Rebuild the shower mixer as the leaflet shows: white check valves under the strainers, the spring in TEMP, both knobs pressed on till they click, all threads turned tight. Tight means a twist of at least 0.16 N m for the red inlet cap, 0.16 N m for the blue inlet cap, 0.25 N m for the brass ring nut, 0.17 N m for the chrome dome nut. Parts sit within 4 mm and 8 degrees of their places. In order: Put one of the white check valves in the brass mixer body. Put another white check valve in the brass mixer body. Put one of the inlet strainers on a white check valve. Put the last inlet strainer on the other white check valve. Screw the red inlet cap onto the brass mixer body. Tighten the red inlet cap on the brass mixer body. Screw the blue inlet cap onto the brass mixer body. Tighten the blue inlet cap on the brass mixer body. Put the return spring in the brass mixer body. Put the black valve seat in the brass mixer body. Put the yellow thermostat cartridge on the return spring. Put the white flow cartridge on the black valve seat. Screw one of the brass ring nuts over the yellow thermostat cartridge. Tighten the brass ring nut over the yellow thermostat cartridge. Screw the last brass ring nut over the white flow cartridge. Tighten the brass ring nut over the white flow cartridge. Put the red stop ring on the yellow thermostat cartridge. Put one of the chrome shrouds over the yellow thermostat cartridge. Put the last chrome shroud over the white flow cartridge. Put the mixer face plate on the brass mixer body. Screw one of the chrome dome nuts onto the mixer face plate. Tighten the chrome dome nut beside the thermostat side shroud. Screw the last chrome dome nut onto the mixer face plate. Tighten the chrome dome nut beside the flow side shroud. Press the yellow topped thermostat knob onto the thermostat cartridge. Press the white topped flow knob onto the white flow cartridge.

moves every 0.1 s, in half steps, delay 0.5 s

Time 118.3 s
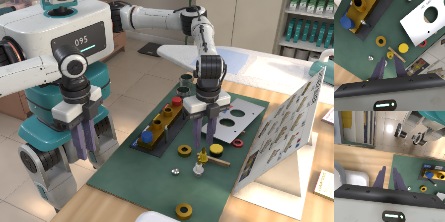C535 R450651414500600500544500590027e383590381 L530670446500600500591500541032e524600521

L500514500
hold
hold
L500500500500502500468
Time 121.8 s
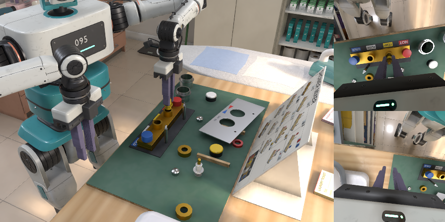C535 R450651414500600500544500590027e383590381 L503669501500600500544500590018e528597572

hold
hold
L500500500500500500512
hold
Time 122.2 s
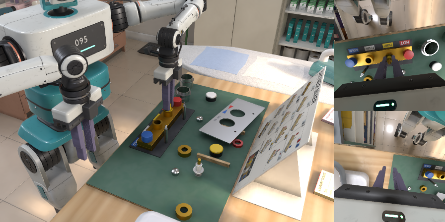C535 R450651414500600500544500590027e383590381 L503674501500600500544500590018e528598572

hold
hold
hold
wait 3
L500458497
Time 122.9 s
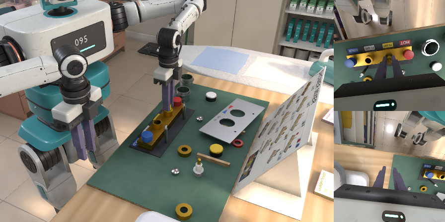C535 R450651414500600500544500590027e383590381 L503674501501600500544500590022e528598572

L504422490
L515434457
L527466419
L534488396501500501500e510482402
L538500389e504486399
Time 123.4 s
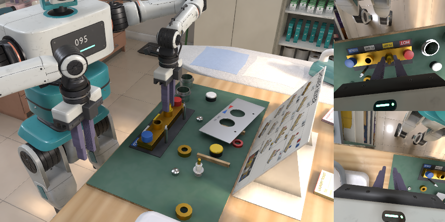C535 R450651414500600500544500590027e383590381 L503670501500600500544500590030e528596572

L539506387
L538512389
L539516387
L539522387
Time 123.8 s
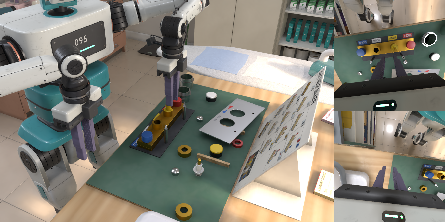C535 R450651414500600500544500590027e383590381 L508661486500600501544500590030e529591558

L538526389
L536528393e463518400
L533528406
L527524428
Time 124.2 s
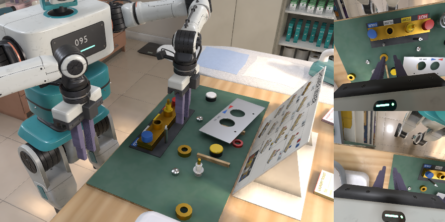C535 R450651414500600500544500590027e383590381 L516663461499600501544499590030e528592535

L515516459
L506506487
hold
hold
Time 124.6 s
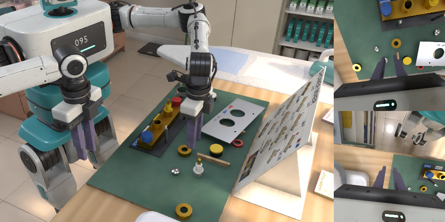C535 R450651414500600500544500590027e383590381 L524668439499600501544499590030e520597513

L504514498
L505528497
L504542498
L503550500
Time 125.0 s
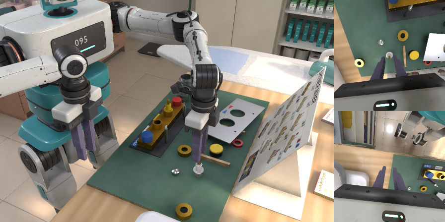C535 R450651414500600500544500590027e383590381 L526670434500600500544500590030e517599508

L500544500
L500530500
L500514500
hold
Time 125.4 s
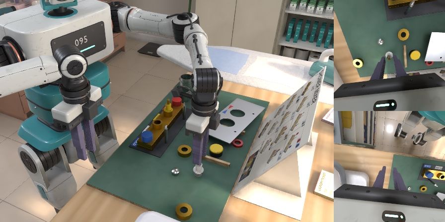C535 R450651414500600500544500590027e383590381 L527674433500600500544500590030e517601508

hold
L500500500500500500470
hold
hold
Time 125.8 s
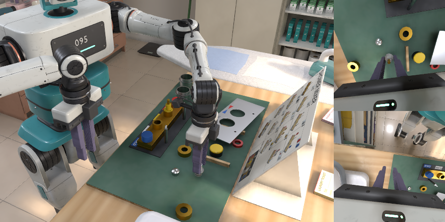C535 R450651414500600500544500590027e383590381 L527683433500600500544500590030e517606507

hold
hold
hold
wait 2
L490476515
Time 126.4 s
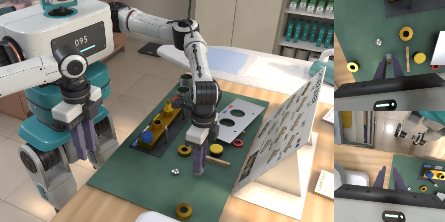C535 R450651414500600500544500590027e383590381 L527683433500600500544500590019e517606507

L478452534e522460538
L462442557
L448442579
L441440587
L440442591
L439450593e516464573
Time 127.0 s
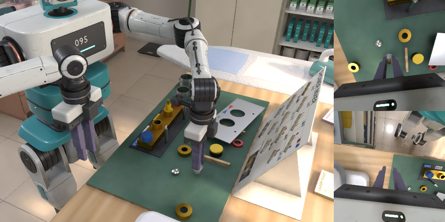C535 R450651414500600500544500590027e383590381 L524678437501600500544500590018e520602512

L437464594e513472573
L436482596e510482570
L437502594e508494563
L449528575e507508544
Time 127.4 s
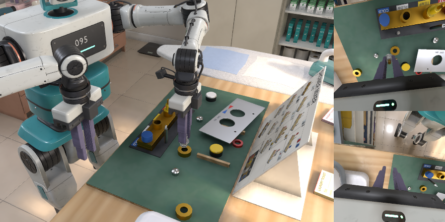C535 R450651414500600500544500590027e383590381 L512665455501600499544501590018e526593529

L466544550
L483534525
hold
hold
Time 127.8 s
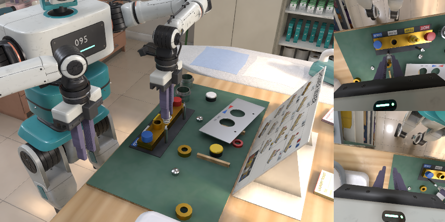C535 R450651414500600500544500590027e383590381 L499661475501600499544500590018e529589545

hold
L499508499
L500516500
L500524500
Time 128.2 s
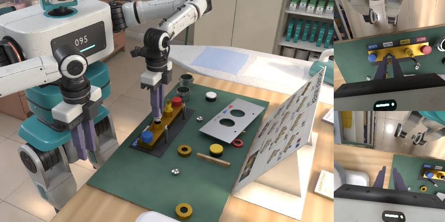C535 R450651414500600500544500590027e383590380 L494667482500600500544500590018e530591548

L501526499
L500522500
L500516500
hold
hold
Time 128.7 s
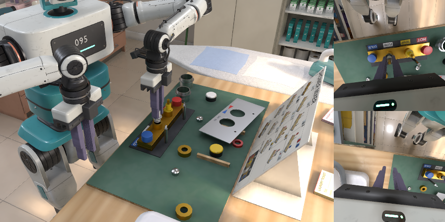C535 R450651414500600500544500590027e383590381 L494669482500600500544500590018e530593547

L500500500
hold
L500500500499500501538
hold
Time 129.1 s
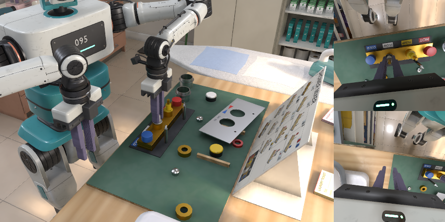C535 R450651414500600500544500590027e383590381 L494674482500600500544500590018e530595547

hold
hold
hold
hold
hold
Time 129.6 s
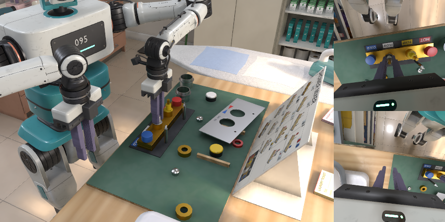C535 R450651414500600500544500590027e383590381 L494674482500600499544501590018e530595548

hold
L501458499
L507420493
L529436467e492466488
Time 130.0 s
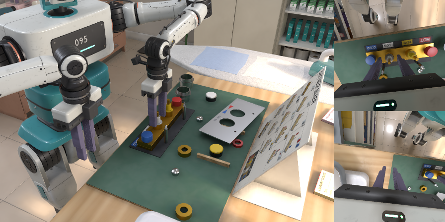C535 R450651414500600500544500590027e383590381 L494674482500600499544501590056e530595548

L556474440
L572504422
L572528419
L563556433
L548576449500500497500
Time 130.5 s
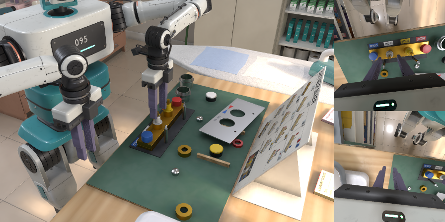C535 R449651414500600500544500590027e383590381 L497662479500600499544501590056e529590547

L535582464e497536465
L523572475e497532476
L511542488e500520492
Le500506497
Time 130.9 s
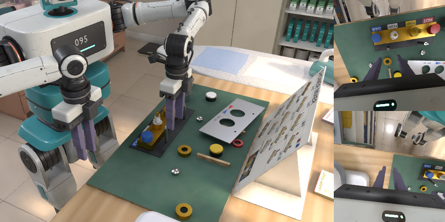C535 R450651414500600500544500590027e383590381 L511668463499600500544500590056e529594536

L500502500
hold
L500502500
L500512500
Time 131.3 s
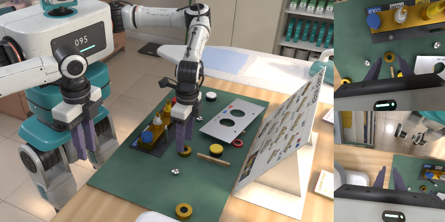C535 R450651414500600500544500590027e383590381 L517682457500600501544500590056e528601530

L499522501
L500528500
L500526500
L500516500
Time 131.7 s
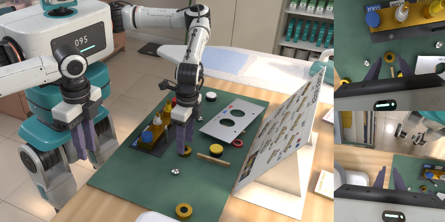C535 R450651414500600500544500590027e383590381 L517682457500600500544500590056e528601530

hold
hold
L500498500500500500460
L500498500500500500460
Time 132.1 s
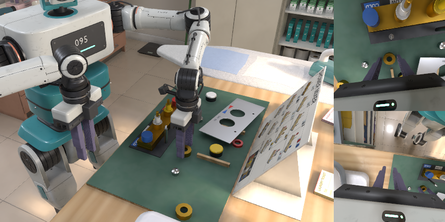C535 R450651414500600500544500590027e383590381 L517687457500600500544500590056e528604530

L500500500500500500460
hold
L500500500500500500460
L500500500500500500490
L500500500500500500490
L500500500500500500490
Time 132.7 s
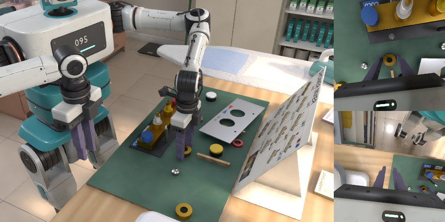C535 R450651414500600500544500590027e383590381 L517688457500600500544500590056e528604530

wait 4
L500480500
L499458504500494500500
L494430522500470500500e503458524
L487414542500446500500e505448545
L481414561500434500500e505450558
L476428572501432501500e504458568
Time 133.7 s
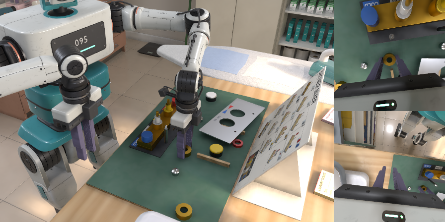C535 R450651414500600500544500590027e383590381 L517688457500600500544500590045e528604530

L474450587501432501500e502470579
L470470599501432501500e500482591
L466482607501432501500e496490598
L466486604501430501500e490492595
